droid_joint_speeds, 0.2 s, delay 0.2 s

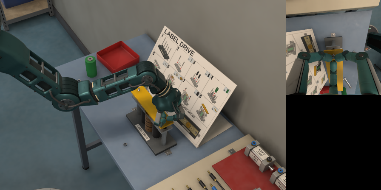R joints 26 27 83 -8 -71 -168, 537 -239 163, 0 0 -100, -79 61 -1, 8, tips 0 -12 135, 11 6 135, -10 6 135. Torso joints 839. Base. Camera -37 -922 1263, 39 56 -74, 82 -57 1

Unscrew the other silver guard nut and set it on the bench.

[0.14, -0.46, 0.50, -0.13, -0.04, 0.17, 1.00, 0.000, 0.000, 0.000, 0.000, 0.000, 0.000, -0.001, 0.000, -0.003, 0.000, 0.000, 0.000, 0.00]
